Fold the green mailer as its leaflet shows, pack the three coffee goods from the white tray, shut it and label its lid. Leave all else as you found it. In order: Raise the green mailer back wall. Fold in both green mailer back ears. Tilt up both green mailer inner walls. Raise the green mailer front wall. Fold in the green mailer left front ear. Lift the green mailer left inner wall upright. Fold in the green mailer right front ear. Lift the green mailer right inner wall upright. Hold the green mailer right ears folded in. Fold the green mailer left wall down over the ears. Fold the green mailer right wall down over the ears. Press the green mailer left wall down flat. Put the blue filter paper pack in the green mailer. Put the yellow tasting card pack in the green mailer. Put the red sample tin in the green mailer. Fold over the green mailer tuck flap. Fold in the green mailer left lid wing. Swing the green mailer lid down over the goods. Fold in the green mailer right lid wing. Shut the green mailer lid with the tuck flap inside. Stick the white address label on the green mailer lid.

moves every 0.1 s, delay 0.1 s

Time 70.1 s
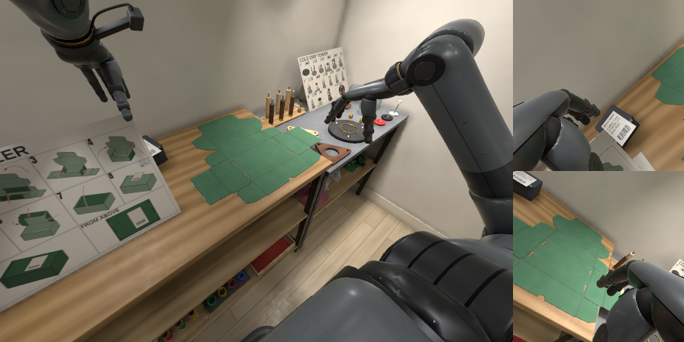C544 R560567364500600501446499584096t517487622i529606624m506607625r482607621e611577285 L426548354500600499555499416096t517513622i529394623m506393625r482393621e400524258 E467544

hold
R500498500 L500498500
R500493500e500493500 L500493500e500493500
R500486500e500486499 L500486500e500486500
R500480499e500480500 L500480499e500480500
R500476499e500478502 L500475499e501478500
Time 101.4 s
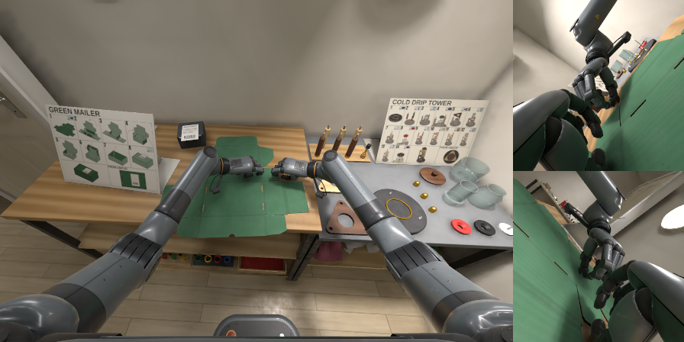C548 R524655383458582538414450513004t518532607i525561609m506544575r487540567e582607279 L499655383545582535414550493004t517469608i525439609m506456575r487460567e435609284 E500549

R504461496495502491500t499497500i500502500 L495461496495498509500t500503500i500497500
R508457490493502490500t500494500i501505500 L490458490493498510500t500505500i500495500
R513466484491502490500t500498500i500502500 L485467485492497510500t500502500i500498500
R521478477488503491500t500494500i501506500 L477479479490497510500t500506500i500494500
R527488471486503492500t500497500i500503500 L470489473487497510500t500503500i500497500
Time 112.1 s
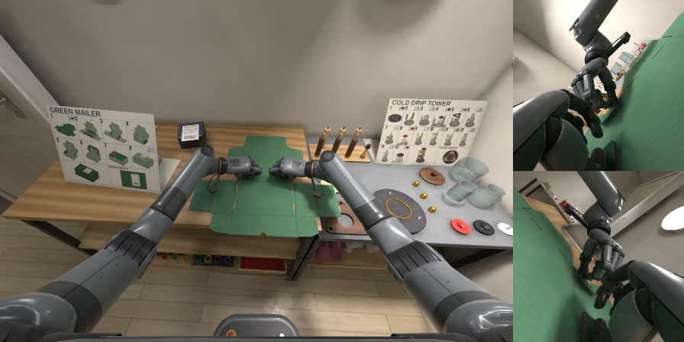C548 R521653383458582538414450513003t517533607i525561608m506543575r487540566e583607280 L497655383546582534414550495004t517468608i525439609m506456575r487460567e433607286 E500549

R502503501499500500500t501491502i500503501 L499500501t500506501i500498500
R504486499497501496500t501490502 L497484499498499504500t500507501i500497500
R506468497494502492500t501489501i500503500 L495466497496497509500
R508459491493502491500t500492500i500504500 L490460491494497510500t500506500i500496500
R512464484491502491500t500498499i500504500 L485465485492497510500t500502499i500496500
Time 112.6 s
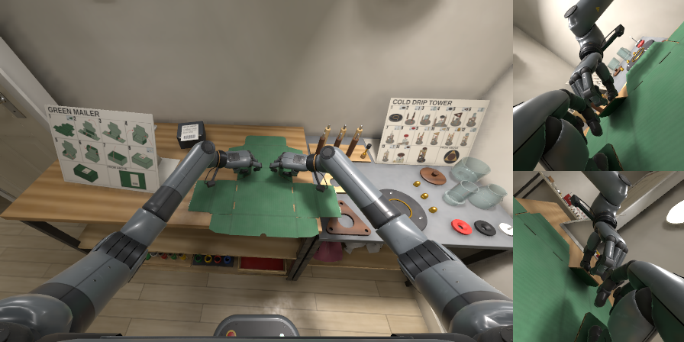C549 R524643380467588533410460519016t518521609i526565609m506544575r487540566e591603278 L494644380536588530409540490013t517476608i526436609m506456575r487460567e425606283 E500549

R520477476488503491500t500499499i501506500e531483492 L477477478489497510500t501503499i501494500
R527488470486503491500t500501499 L470489473487496510500t500501500
R533498466486503492500t500497500i501507500 L463499471486497509500t500505500i501493500
R537503467487503494500t499498500i500503500 L459504471487497508500t500502500i500497500
R542510472489502495500t500496500i501505500 L456510476490498506500t500505500i500495500
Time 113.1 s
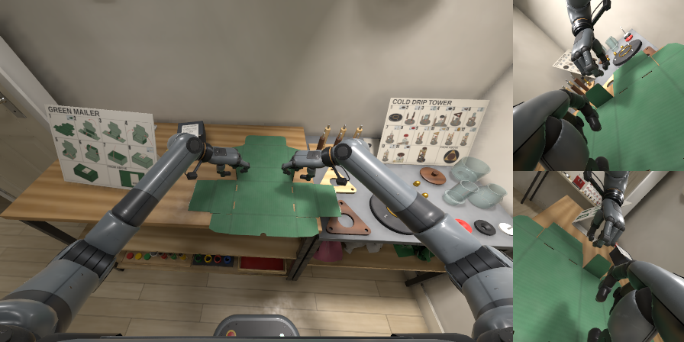C548 R540637364483598513408480532023t517519608i526573609m506544575r487540566e606595270 L477638366518598511405520477022t517480608i526427609m506456575r487460567e411604277 E500549

R545515479492501496500 L454515484492498504500
R548520488495500498500 L451520493495499503500
R550523494 L449524499
R551525497499500500500 L449525502
R547524497 L452524502499500500500
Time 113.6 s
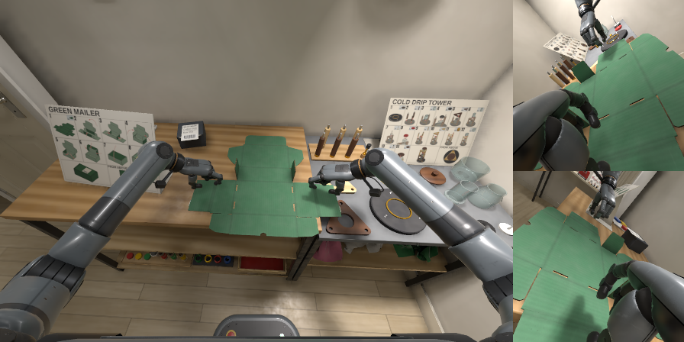C548 R564646357487599505407486535026t517517608i527576609m506544575r487540566e612592263 L453647361514599504405514474026t517483608i527424609m506456575r487460567e403602271 E500549

R529515498 L470514501
R510505499 L490505500
hold
hold
R498509501 L501509500
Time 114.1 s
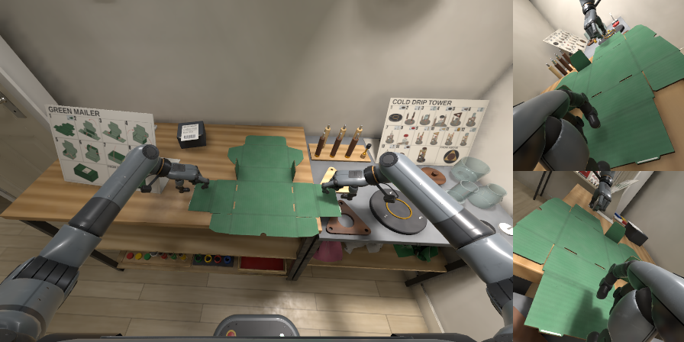C548 R574652357487599505407486535027t517517608i527576609m506544575r487540566e612593262 L442653362514599503405514474027t517483608i527424609m506456575r487460567e401601270 E500549

R497518502 L501517500
R498517502 L502517501
R498511501 L502512500
R496505500 L504506499
R495501500 L506503498
